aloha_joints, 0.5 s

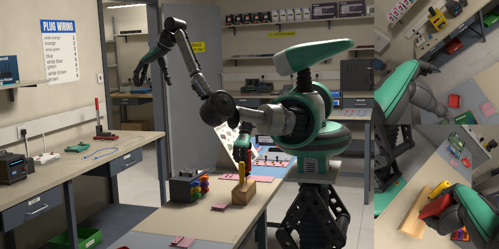R joints 56 87 -72 115 118 -62 -76, 330 -283 174, 0 -1 -100, -1 100 -1, 35, tips 20 22 124, 21 73 125, 4 71 125, -13 65 121, -28 67 109. L joints 105 48 -45 78 68 -113 19, 483 331 624, 0 0 -100, -100 1 0, 96, tips 15 12 123, 21 -106 124, 4 -106 125, -13 -107 122, -28 -104 102. Torso joints 405. Base. Camera -283 1816 763, 39 -90 -18, -92 -39 -6
[1.839, 0.834, -0.782, 1.356, 1.194, -1.975, 0.338, 1.00, 0.015, 0.012, 0.123, 0.021, -0.106, 0.124, 0.004, -0.106, 0.125, -0.013, -0.107, 0.122, -0.028, -0.104, 0.102, 0.986, 1.519, -1.263, 2.003, 2.062, -1.088, -1.325, 0.36, 0.020, 0.022, 0.124, 0.021, 0.073, 0.125, 0.004, 0.071, 0.125, -0.013, 0.065, 0.121, -0.028, 0.067, 0.109, 0.405, 0.000, 0.000, 0.000]

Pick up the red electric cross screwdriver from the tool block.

[1.838, 0.834, -0.783, 1.355, 1.194, -1.974, 0.337, 1.00, 0.015, 0.012, 0.123, 0.021, -0.106, 0.124, 0.004, -0.106, 0.125, -0.013, -0.107, 0.122, -0.028, -0.104, 0.102, 1.098, 1.525, -1.121, 2.034, 2.108, -1.242, -1.131, 0.21, 0.020, 0.076, 0.094, 0.020, 0.038, 0.111, 0.004, 0.052, 0.117, -0.012, 0.059, 0.120, -0.028, 0.067, 0.109, 0.406, 0.000, 0.000, 0.000]
